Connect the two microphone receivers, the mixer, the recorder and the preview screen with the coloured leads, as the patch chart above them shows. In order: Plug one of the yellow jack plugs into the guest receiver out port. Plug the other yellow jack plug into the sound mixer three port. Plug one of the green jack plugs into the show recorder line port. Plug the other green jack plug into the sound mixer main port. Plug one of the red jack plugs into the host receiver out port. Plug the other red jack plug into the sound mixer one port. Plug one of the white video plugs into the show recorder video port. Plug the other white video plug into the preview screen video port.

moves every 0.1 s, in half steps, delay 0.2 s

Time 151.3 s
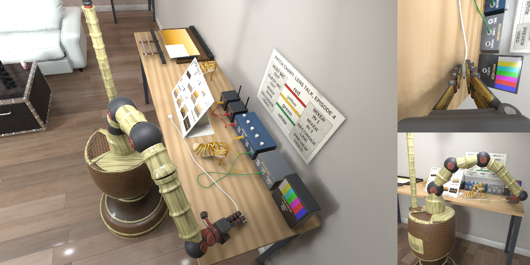C549 R568744336571547553538412528010e470649369

hold
R498494502500500500511
R498492502
R496490500
R494490500
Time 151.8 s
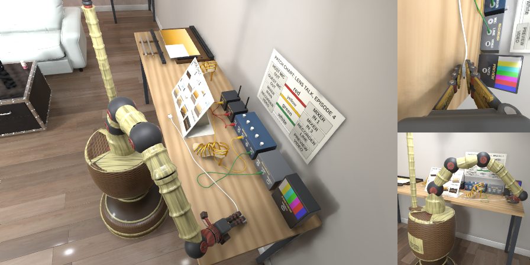C549 R568744336571547553538412528010e470650369

R490488497
R488488495498500502500
R486484493494500506500
R486480493491500511500
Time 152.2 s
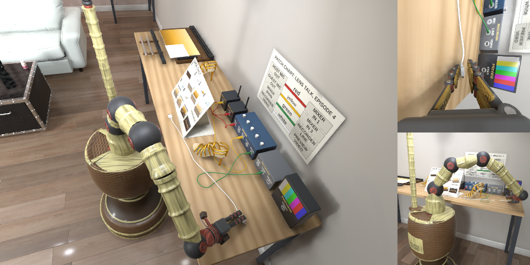C549 R567742335571547553538412528021e469649369

R492480498485500519500
R496484506481498527500
R507484512474498537500
R509484514468498544500
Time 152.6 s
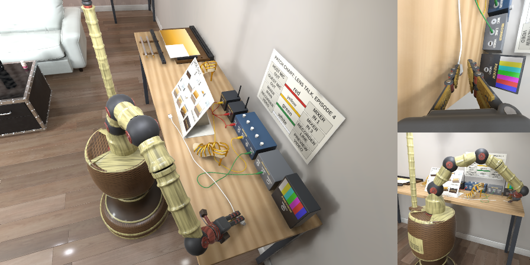C549 R565740334566558548547419535021e468644371

R513482515462498548500
R513484517463500550500
R515486517462500548500
R515488517464498546500
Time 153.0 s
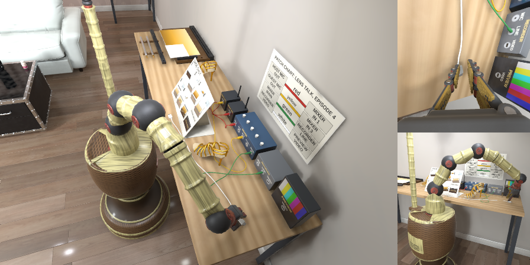C549 R568737337539587530570451552021e474634384

R513490515466498542500
R511492513472500538500
R507494512478500529500
R502496508485500521500
